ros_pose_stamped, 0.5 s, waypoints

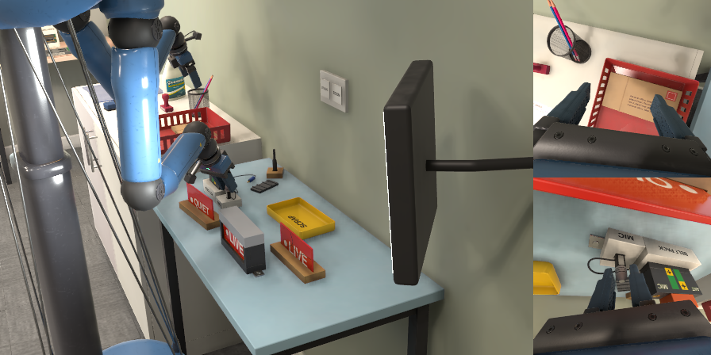R 393 -25 64, 47 16 -87, -32 95 0, 25. L 586 509 260, 39 17 -90, -9 -97 -22, 94. Base. Camera -508 -1575 824, 51 77 -38, 82 -57 -5
right_pose: {position: {x: 0.3926, y: -0.0249, z: 0.0636}, orientation: {x: -0.157, y: 0.953, z: 0.040, w: 0.255}}
right_gripper: {position: 0.0250}
left_pose: {position: {x: 0.5858, y: 0.5090, z: 0.2599}, orientation: {x: -0.973, y: 0.065, z: -0.195, w: 0.102}}
left_gripper: {position: 0.0940}
base: {forward: 0.0000, left: 0.0000, turn_left: 0.000}

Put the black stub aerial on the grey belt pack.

right_pose: {position: {x: 0.3883, y: -0.0329, z: 0.0952}, orientation: {x: -0.157, y: 0.953, z: 0.041, w: 0.255}}
left_pose: {position: {x: 0.5893, y: 0.4744, z: 0.2555}, orientation: {x: -0.965, y: 0.165, z: -0.177, w: 0.099}}
left_gripper: {position: 0.0487}
base: {forward: -0.0005, left: -0.0008, turn_left: 0.000}
